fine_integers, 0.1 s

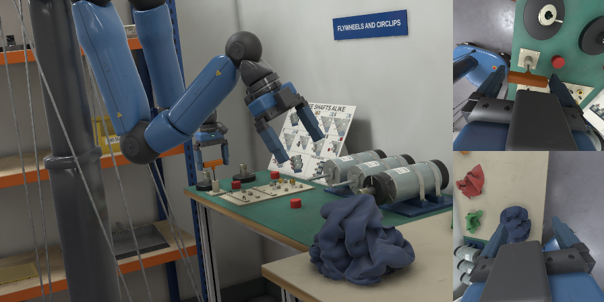R 506 -306 330, 43 -9 -90, -65 -72 -24, 94. L 121 626 111, 0 0 -100, 80 60 0, 94. Camera 595 -1547 562, -19 97 -18, 98 17 -11
50620,-30604,32951,-27590,11375,-6800,9400,12137,62573,11106,-14097,-28053,-50,9400

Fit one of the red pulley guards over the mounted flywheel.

50617,-30612,32950,-27589,11376,-6799,9400,12138,62568,11098,-14097,-28054,-46,9400
